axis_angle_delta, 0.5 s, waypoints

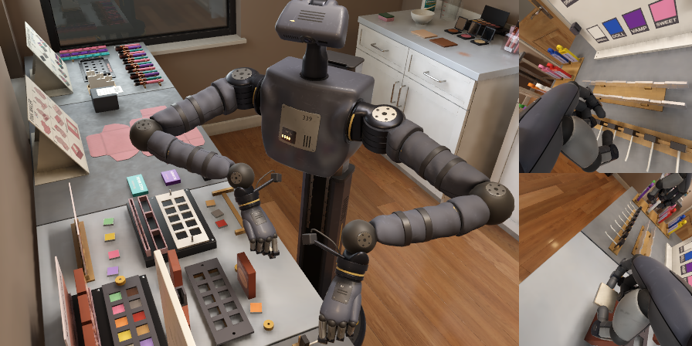R 363 51 112, 0 1 -100, 44 90 1, 16, tips 17 25 106, 17 68 107, 6 45 64, -10 42 58, -22 41 52. L 538 330 164, 0 0 -100, -99 -17 0, 10, tips 17 -29 106, 17 -65 108, 6 -44 74, -10 -40 66, -22 -39 59. Base. Camera 1162 559 1019, -69 -46 -56, -56 83 1

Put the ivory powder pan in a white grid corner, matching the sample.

right position: 0.7 -19.8 -1.5; rotation: -0.12 0.07 -0.99 3.9; gripper: 0.1; thumb: 0.0 0.2 -0.1; index: 0.0 -0.4 -0.1; middle: 0.0 0.0 0.0; ring: 0.0 -0.1 0.0; little: 0.0 0.0 0.0
left position: 0.0 0.0 0.0; rotation: 0.96 -0.17 0.21 0.1; gripper: 1.0; thumb: 0.0 0.0 0.0; index: 0.0 0.0 0.0; middle: 0.0 0.0 0.0; ring: 0.0 0.0 0.0; little: 0.1 0.0 0.0
base: 0.0 0.0 0.0
